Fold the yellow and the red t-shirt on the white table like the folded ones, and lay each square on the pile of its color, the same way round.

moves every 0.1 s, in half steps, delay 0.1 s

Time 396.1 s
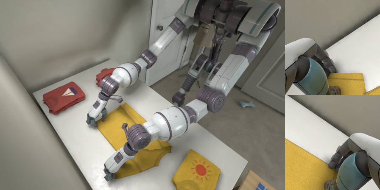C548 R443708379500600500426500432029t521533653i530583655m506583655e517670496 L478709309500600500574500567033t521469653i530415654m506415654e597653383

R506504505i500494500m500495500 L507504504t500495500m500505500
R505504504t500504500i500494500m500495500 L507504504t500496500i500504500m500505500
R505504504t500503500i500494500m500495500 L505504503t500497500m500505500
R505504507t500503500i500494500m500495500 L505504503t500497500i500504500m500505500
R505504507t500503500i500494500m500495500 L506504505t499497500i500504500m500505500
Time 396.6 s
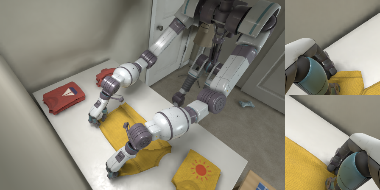C548 R445708380500600500426500432014t521540653i530574655m506574655e518671498 L479709310500600500574500567019t522462653i530421654m506423654e599655383

R505504504t500503501i500494500m500495500 L506504505t499497500i500504500m500505500
R503504504t500503501i500493500m500495500 L506504505t499497500i500504500m500505500
Rt500504500i500493500m500495500 L507504504t500497500i500504500m500505500
Rt500506500i500493499m500494500 Lt500497500i500504500m500505500
Rt500506500m500494500 Li500504500m500505500
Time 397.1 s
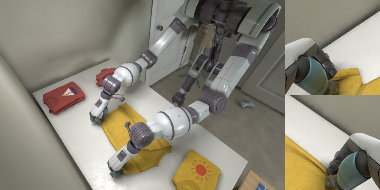C548 R446708381500600500426500432001t521545654i530565655m506567655e518672499 L481709312500600500574500568006t522456653i530427654m506431654e601658383

Rt500507500m500495500 Lt499497500i500504500m500505500
Rt500507498i499494498m500497499 Li500505500m500505500
Rt501518494i499488496m501494497 Lt500497500i500505500m500505500
Rt503527489i499482492m501491495 Lt500496500i500505500m500503500
Rt503530488i499480491m501490495 Li500506500
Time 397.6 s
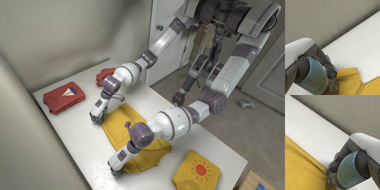C548 R446708381500600500426500432000t521548654i530562655m506562655e518672499 L481709312500600500574500568000t522454653i530433655m506438655e601658383

Rt503528489i496484493 Lt500494500i500506499
Lt501490497i499508497m500504498
Lt502479492i499515494m501507496
Rt504524490i493489495 Lt503471488i499521491m501510495
hold
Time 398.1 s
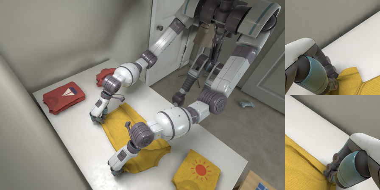C548 R446708381500600500426500432000t520553653i535556653m505562655e518672499 L481709312500600500574500568000t522453654i531435656m506439654e601658383

Ri495487494
Ri501484493 Li494518492
hold
Ri497487494
L500504500i502521491
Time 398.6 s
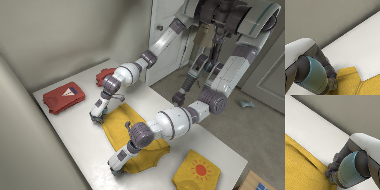C548 R446708381500600500426500432000t517553652i531557653m505562655e518672499 L481709312500600500574500568000t520452653i526434655m505440654e601658383

hold
Rt509524490
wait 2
R500500500 L500498500
R499496502 L502490501
R500486504 L505476504
R504478506 L510464507
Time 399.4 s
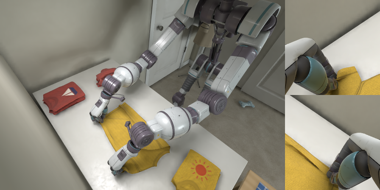C548 R446708381500600500426500432000t515552652i527558653m505562655e518672499 L481708312500600500574500568000t520452653i525434655m505440655e602658383

R507476508496500503500 L514456512499500502500e524508492
R509480509493500505500 L519456516496500503500e530514493
R511484510492500507500 L522458520495500506500e538522496
R513486509493500510500 L524460523495500506500e546524492
R513490511493500510500 L527464527494500508500e549524491
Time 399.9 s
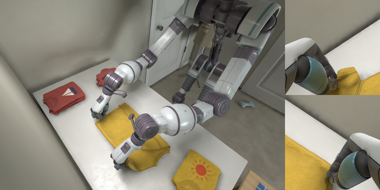C548 R447702383496600496426494432000t515552652i527558653m505562655e519674503 L485697315497600497574504567000t520452653i525434655m505440655e609662382

R511494510492500507500t507498501i503506502m501502499 L530468530494500508500
R509490509492500507500 L531470528494500508500
R511496510494500508500t506498501i503507501 L532476529492500507500
R511496510494500508500t505504499i501502500m500498499 L536480531491500509500
R511496510492500507500t505504499i501503500 L535480533493500510500
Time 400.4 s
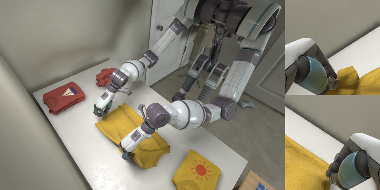C548 R450699385488599489427484433000t516551652i530559654m506565655e522679510 L493688323490599490573515567000t520452653i525434655m505440655e622669382

R512496508492500507500t504500500i501506501m500499499 L536484531493500510500
R510498507494500508500 L532488531492500507500
R506500505496500505500i501506501 L523496522496500505500
R503500504496500503500t504501500i501506501 L514498513498500504500
Ri501506501m500498500
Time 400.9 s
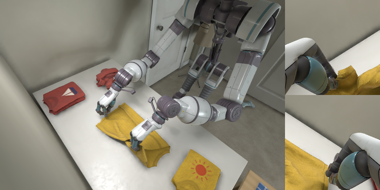C548 R452698387482597483429475435000t516551652i530559653m506565655e526682516 L501684331482597483571525565000t520452653i525434655m505440655e634677386

Rt503501500i501506501
Rm500498499
R500502500t503500500i502507501
Ri502507501
Ri502507501
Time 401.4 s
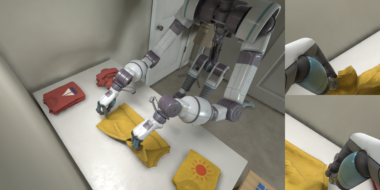C548 R452698387481597482429474435000t516551652i531559654m505565655e526683516 L501684331481597483571526565000t520452653i525434655m505440655e635678386

Ri501506501
Ri501506501
Rt502501499i501506500
L502500501
Ri502504500
R499500497t501495501i500506501m500504500
R498500495503500499500t500484502i501515502m500517502
